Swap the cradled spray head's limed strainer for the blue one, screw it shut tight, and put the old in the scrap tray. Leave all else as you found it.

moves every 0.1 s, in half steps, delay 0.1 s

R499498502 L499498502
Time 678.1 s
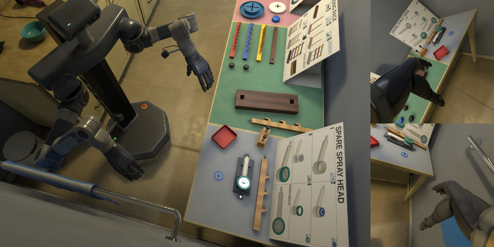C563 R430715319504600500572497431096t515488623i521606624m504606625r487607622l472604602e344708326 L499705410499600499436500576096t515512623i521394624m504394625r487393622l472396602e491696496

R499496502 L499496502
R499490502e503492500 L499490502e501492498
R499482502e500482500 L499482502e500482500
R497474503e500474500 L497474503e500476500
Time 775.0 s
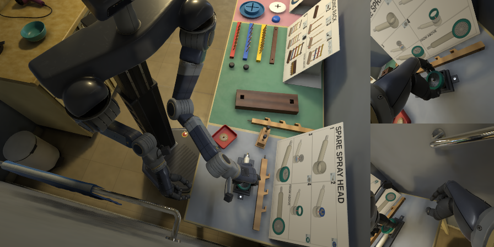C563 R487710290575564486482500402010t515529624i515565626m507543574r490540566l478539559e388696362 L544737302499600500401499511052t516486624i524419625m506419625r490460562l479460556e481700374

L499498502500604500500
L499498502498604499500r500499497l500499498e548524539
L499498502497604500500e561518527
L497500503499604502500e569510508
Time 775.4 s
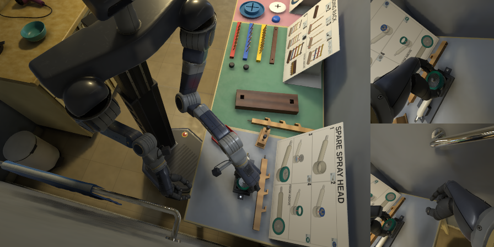C563 R488711290575564486481500402010t515529624i515565626m507543574r490540566l478539559e388696362 L544737302500600501438499579052t515487625i524420625m506420625r490460559l479460554e490708387

L497502503502604501500r500499498l500499498
L497502503502606501500
L499500502499608502500
L499500502499610502500r500499499
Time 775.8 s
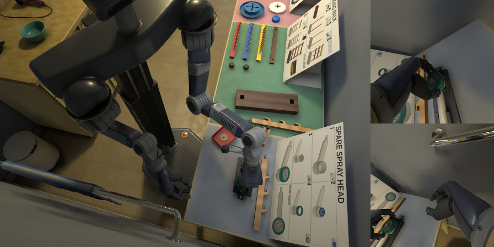C563 R488711290575564486481500402010t515529624i515565626m507543574r490540566l478539559e388696362 L544738302500600501503499600052t515487625i524420625m506420625r490458557l478459552e502707383

L499500502500610500500
L499500502500608500500
L499500502500608500500
L499500502500610500500
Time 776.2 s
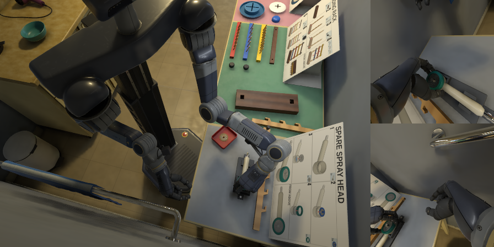C563 R488711290575564486481500402010t515529624i515565626m507543574r490540566l478539559e387696362 L544738302500600501582500558052t515487625i524420625m506420625r490458556l478458551e517698368

L499500502500608500500
L499500504499574502500
L499500504499530502500
L499500504500506500500
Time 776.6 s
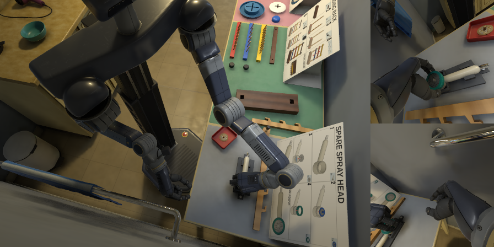C563 R487711289575564486481500402010t515529624i515565626m507543574r490540566l478539559e387696362 L544738302499600500599501488052t515487625i524420625m506420625r490458556l478458551e529684357

hold
hold
hold
L499500502500496500500t500488498i499505499m500506499
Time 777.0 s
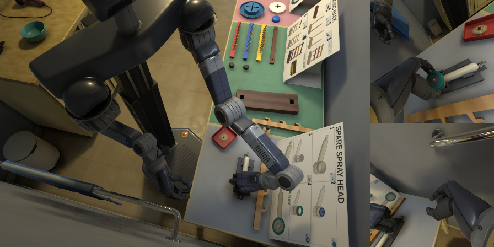C563 R487711290575564486481500402010t515529624i515565626m507543574r490540566l478539559e387696362 L544738302499600500599501486052t515487625i524420625m506420625r490458556l478458551e529683357

L499500502500494500500t500497500i500501500m500501500
L499500502500494500500t500501500i500499500m500499500
L499500502500486500500t500502500i500498500m500498500
L499500502498450499500t501503500i500496500m500497500
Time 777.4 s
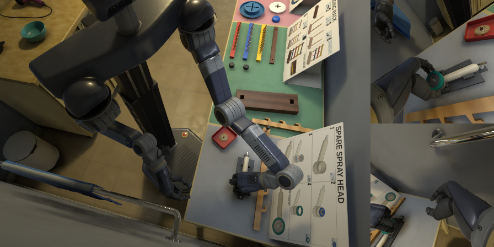C563 R487711290575564486481500402010t515529624i515565626m507543574r490540566l478539559e387696362 L544738302499600501599501489055t515489625i524419625m506419625r490458556l478458551e529684357

L499500502498412499500t501505500i500495500m500495500r500500501l500500501
L499498504499394502500t501504500r500500503l501502503e437566551
L499498504499392502500t500502500r500501504l501502505
L497500503500392500500r500502507l500501503
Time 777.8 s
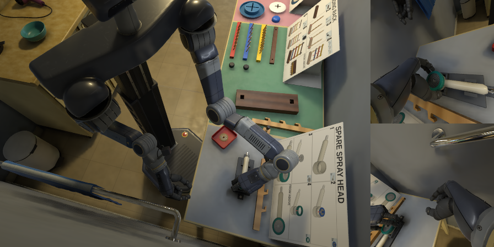C563 R488710290575564486482500402010t515529624i515565626m507543574r490540566l478539559e387696362 L544738302499600500590501544064t515493625i524414625m506415625r490458557l478459552e520696366

L499498502500392500500t500499500r500501504l500500502
L500498500500392500500r500500504l500500502
L499498502500392500500r500500502
L497498500500394500500e450522557
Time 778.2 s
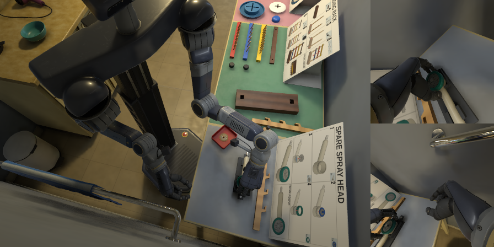C563 R487711290575564486481500402010t515529624i515565626m507543574r490540566l478539559e387696362 L544738302499600501529500596064t515493624i524414625m506414625r490459563l478460556e505706381

L497496500498396499500r500500502l500500502e446510534
L498496499498396499500r500500502e437498505
L498498499500396500500e430484478
L496502499502394501500
